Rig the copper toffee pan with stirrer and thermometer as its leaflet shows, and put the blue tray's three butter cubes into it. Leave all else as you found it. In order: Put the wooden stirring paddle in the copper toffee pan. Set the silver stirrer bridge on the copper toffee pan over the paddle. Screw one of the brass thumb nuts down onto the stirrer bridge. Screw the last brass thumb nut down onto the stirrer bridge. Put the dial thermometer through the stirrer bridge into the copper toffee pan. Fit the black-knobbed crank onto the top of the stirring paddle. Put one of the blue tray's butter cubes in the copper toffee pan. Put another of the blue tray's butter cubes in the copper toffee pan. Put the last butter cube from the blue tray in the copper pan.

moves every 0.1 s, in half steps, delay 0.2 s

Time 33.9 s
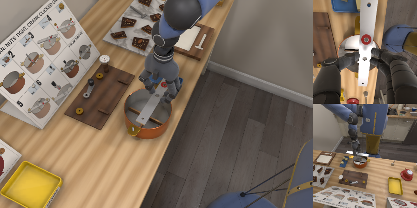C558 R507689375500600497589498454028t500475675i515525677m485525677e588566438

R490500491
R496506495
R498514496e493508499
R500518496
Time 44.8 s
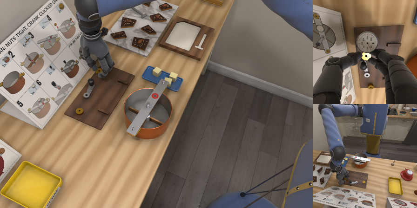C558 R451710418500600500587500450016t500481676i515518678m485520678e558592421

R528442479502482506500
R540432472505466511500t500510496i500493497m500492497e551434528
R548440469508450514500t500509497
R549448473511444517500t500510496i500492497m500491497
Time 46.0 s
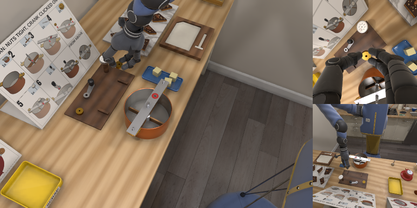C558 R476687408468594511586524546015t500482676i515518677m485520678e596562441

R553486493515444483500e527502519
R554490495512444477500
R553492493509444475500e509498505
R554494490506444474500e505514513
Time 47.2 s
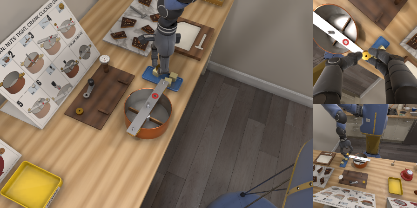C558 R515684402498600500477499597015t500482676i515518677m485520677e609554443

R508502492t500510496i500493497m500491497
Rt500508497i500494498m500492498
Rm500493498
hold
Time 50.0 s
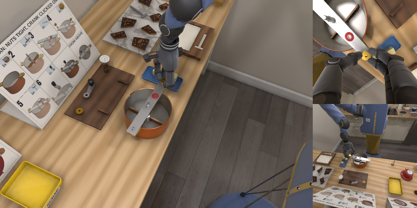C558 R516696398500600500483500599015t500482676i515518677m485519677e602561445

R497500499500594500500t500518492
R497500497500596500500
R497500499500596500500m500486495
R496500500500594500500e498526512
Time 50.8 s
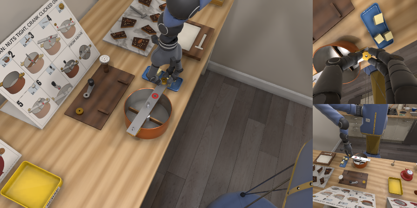C558 R515696399500600500597500525014t500483676i515518678m485520677e602573452

R498498501500592500500
R498500501500594500500e504524514
R498500501501596502500
R500498500501596502500
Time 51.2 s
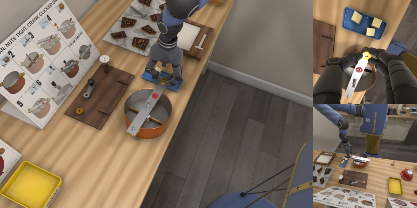C558 R515697399500600499593499464014t500483676i515518678m485520677e602577454

R502500499500594500500e500524511
R502500499500594500500
R501498497502596499500e499520509
R501500497502596499500
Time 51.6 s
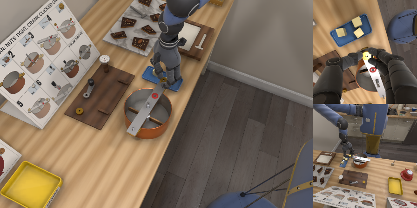C558 R515697400500600500546500411014t500483676i515518678m485520677e603582457

R501500497500596500500e502522510
R501498497500596500500
R501498497502596499500
R503500497502596499500e501518508
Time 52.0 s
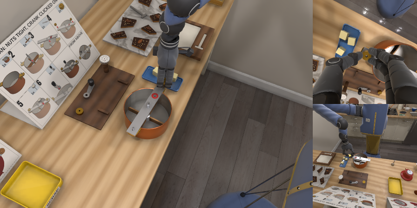C558 R516697400500600500476500403014t500483676i515518678m485520677e603585458

R502498495500594500500
R500498496500592500500e500512504
R500500496502590499500e497500499
R500500496502588499500e497502499
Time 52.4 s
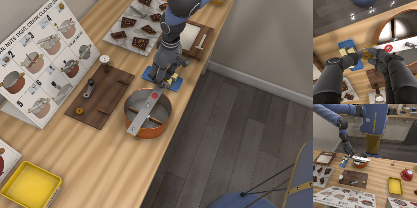C558 R517697399500600500418500443014t500483676i515518678m485519677e603588460

R500498496500588500500e500504500
R500498496500586500500e502482495
R500500496500576500500e500462485
R500498496502562499500e498466486
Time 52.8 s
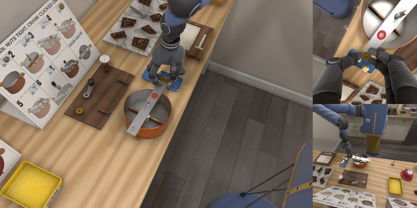C558 R517697399500600500400500506014t500483676i515518678m485519677e603586459

R501498497502538499500
R502500499500514500500
Rt500514494i500488496m500486495
Rt500516493i500487495m500485494
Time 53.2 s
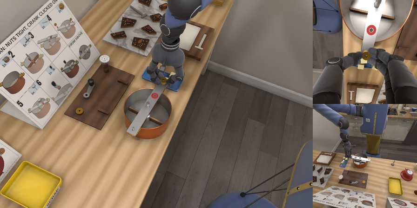C558 R517697398500600500407500536014t500483676i515518678m485519677e603582457

Rt500514494i500489496m500487495
Rt500506498i500495499m500495499
R502498499t500499500i500501500m500501500
Rt500498500i500502500m500502500
Rt500497500i500503500m500503500
Rt500497500i500504500m500504500
Rt500491500i500508500m500508500
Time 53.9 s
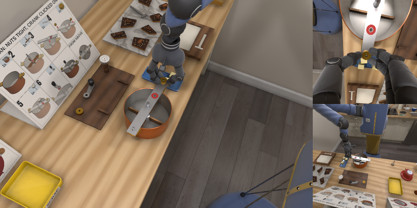C558 R517697399500600500407500536019t500480676i515521678m485521677e603582457

Ri500508499m500506500
Ri500506500
Rt500497500i500502500
hold
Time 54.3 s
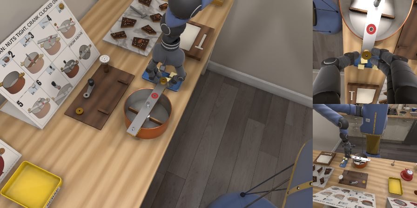C558 R517697399500600500407500536035t500472676i515529678m485528678e603582457

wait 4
R501496497500482500500
R501496497500460500500e500490496
R502496499500436500500
R501494502500416500500e502484495
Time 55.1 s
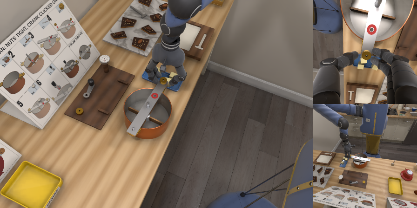C558 R517697399500600500404500527036t500470676i515529678m485528678e603580456

R499494503500406500500
R498496501500406500500e501484493
R500498500500406500500
R499496498501406502500e501484493
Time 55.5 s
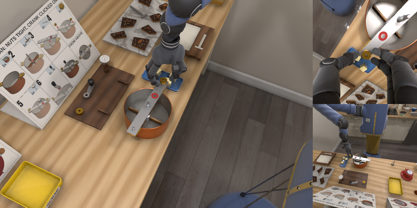C558 R517696399500600500407500463036t500470676i515529678m485528678e603576454

R499496498501404502500
R497496499500406500500e498484490
R497498499500406500500
R497498497500404500500e497482488
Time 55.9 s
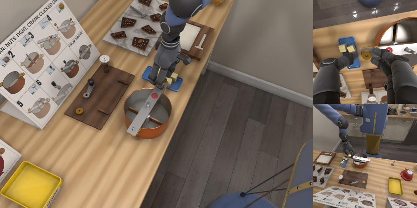C558 R516696400500600500455500411036t500470676i515529678m485528678e604572452

R497498497500406500500
R497496497500408500500e497482488
R498496494500406500500
R500496494501404502500e496480486
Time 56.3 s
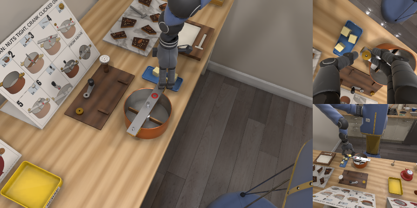C558 R515696400500600500526500403036t500470676i515529678m485528678e603567449

R500498494499406503500
R500496494498406501500e498480486
R500498496500404500500
R500498494501404502500e494478481
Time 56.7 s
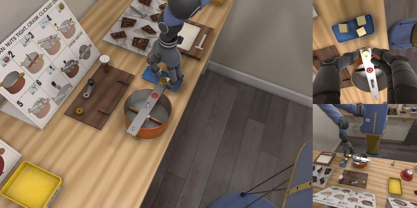C558 R515696399500600499584500446036t500470676i515529678m485528678e602562446

R500498494501406502500
R501496493500406500500
R502496495500406500500e496478480
R502496495498406501500
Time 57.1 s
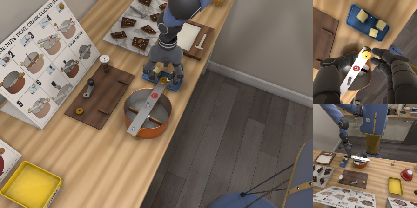C558 R515696399500600500599500516036t500470676i515529678m485528678e601557441

R504496494498406501500e499478481
R505498496501406502500
R504498494501406502500
R505498496500404500500e495480478
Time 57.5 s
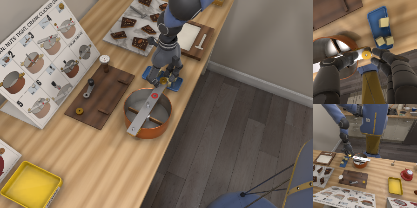C558 R515696398500600499563500578036t500470676i515529678m485528678e601550436

R504496498500404500500
R505498496500406500500e494478476
R506500498500412500500
R504498498500428500500e501512513
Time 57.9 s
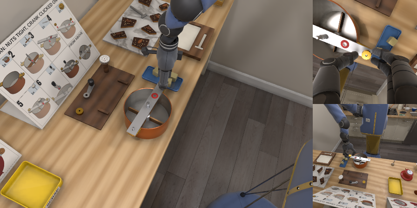C558 R516696398500600500485500599036t500470676i515529678m485528678e600545430

R502500499498448501500e507534536
R503500501498476501500
hold
R500496494502500499500
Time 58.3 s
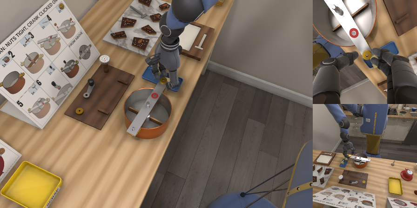C558 R516697398500600500448500586036t500470676i515529678m485528678e601547433

hold
hold
Rt500504500i500496500m500496500
hold
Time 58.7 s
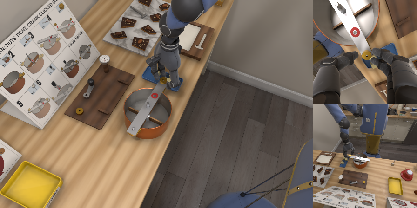C558 R516697398500600500448500585036t500470676i515529678m485528678e600547432

Rt500504500i500496500
Rt500504500i500496500m500496500
Rt500504500i500496500
Rt500504500i500496500m500496500
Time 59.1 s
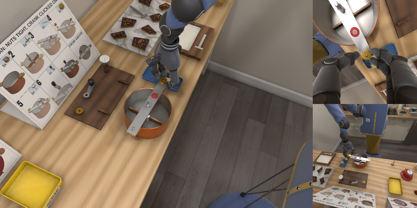C558 R516697398500600500448500585029t500474676i515525678m485525678e600547432

Rt500504500i500496500m500496500
Rt500504500i500501500
Rt500504500i500501500m500501500
Rt500501500
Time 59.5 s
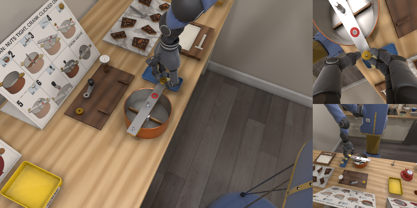C558 R516697398500600500448500585020t500479676i515522678m485521678e600547432

Rt500504499i500494499m500496499
Rt500510496i500488497m500489497
Rt500512495i500487496m500488496
Rt500512495
R501496497500506500500m500491497e502522521
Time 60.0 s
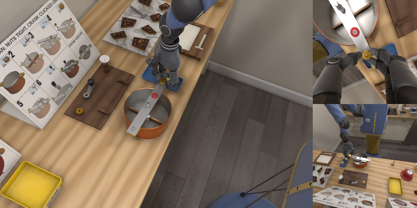C558 R516697398500600500448500585016t500482676i515521678m485519677e600547432

R500496496500528500500e505556552
R498496496500554500500t500512495i500489496e506576565
R498496496500576500500t500513495i500488496m500490497
R497496497500590500500t500515493i500486495m500489496
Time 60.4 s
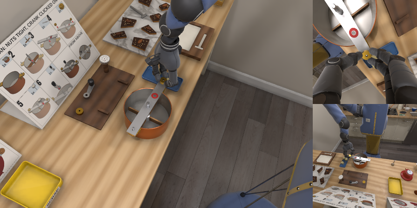C558 R516697398500600500461500592015t500482676i515520678m485518677e602556441

R497496497502596499500t500518492i500485495m500488496
R497496497502598499500i500486495
R497496497500598500500e498526516
R497496499500598500500
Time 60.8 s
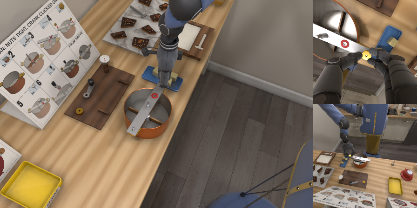C558 R515697398500600500529500596014t500482676i515520678m485518677e602564446

R498496501502596499500
R498496501502596499500e498528516
R500496500500596500500
R501496502500598500500e503526516
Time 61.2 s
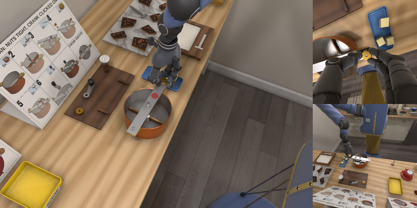C558 R515697398500600500586500551014t500482676i515520678m485518677e602569449

R501498502500598500500
R501496502502594499500e501522513
R503496501502588499500e501504502
R503498501500586500500e501504502
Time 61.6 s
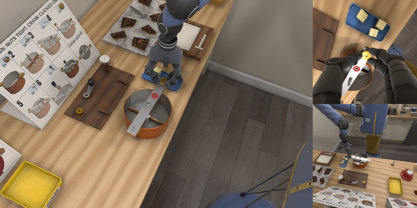C558 R514697399499600499598500478014t500482676i515520678m485518677e602574453

R504496500500588500500
R504496500500592500500
R504496500499592498500e500522511
R506496500501592497500
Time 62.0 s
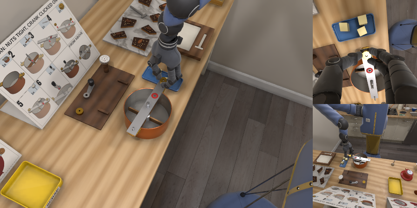C558 R515697400499600500562500422014t500482676i515519678m485518677e603576454

R506496498502594499500e499520509
R506496498500594500500
R507496495500592500500e501520508
R505496496502592499500e496520506
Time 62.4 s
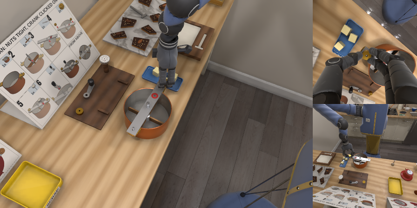C558 R515697400499600500495500400014t500483676i515520678m485518677e604580457

R504496494501592497500e497520508
R504496494499592498500
R504496494500592500500e501518508
R504496494500594500500
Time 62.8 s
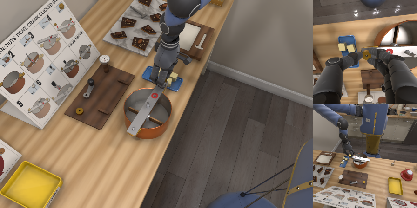C558 R516697400500600500431500427014t500483676i515520678m485518677e603584458

R503496492500592500500e498518505
R501496493500592500500
R501496493501582497500e496490495
R501496493499566498500e498450479
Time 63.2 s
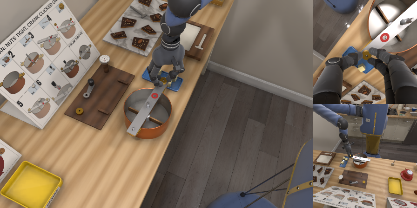C558 R517697399500600500400500499014t500483676i515520678m485518677e603588459

R500496494500540500500e500452480
R500496496500516500500
R501496497
hold
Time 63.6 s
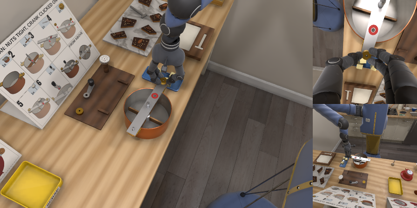C558 R517697399500600500405500532014t500483676i515520678m485518677e603579456

Rt500513495i500488496m500490497
Rt500506498i500495499m500495499
Rt500499500i500501500m500501500
Rt500498500i500502500m500502500
Rt500497500i500503500m500503500
Rt500497500i500503500m500504500
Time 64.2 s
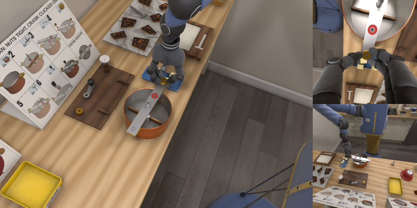C558 R517697399500600500405500532018t500481676i515522678m485520678e603579456

Rt500491500i500508500m500508500
Rm500509500
Rt500493500i500504500m500506500
Rm500502500
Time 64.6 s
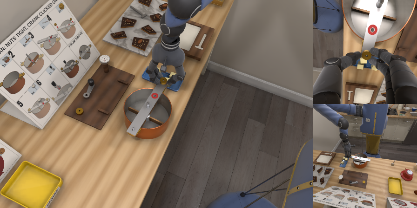C558 R517697399500600500405500532029t500475676i515527678m485525678e603579456

Ri500499500
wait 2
R501496497
hold
R501496497500484500500
R501496497500462500500
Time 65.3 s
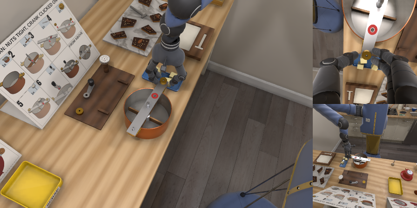C558 R517697399500600500405500532036t500470676i515529678m485529678e603579456

R500496500501438502500e501486493
R500496500501418502500
R500494500500408500500
R500496500500406500500e501484491
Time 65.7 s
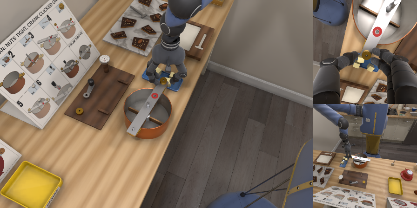C558 R517696399500600500401500487036t500470676i515529678m485529678e604576455

R498498501500406500500
R500496500500406500500e501482491
R498496501500406500500
R497496499501406502500e498482490
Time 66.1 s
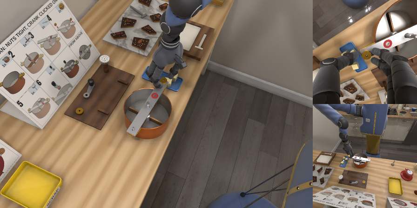C558 R516696400500600500428500431036t500470676i515528678m485529678e604572452

R497500497501406502500
R498498496500406500500e497482488
R498496496500406500500
R497496497500404500500e498478486
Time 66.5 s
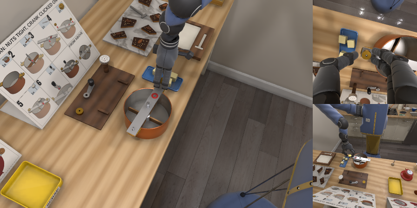C558 R516696400500600500501500400036t500470676i515528678m485529678e603567450

R498498496500406500500
R498496494501408502500
R500498494498406501500e496482486
R500498494500406500500
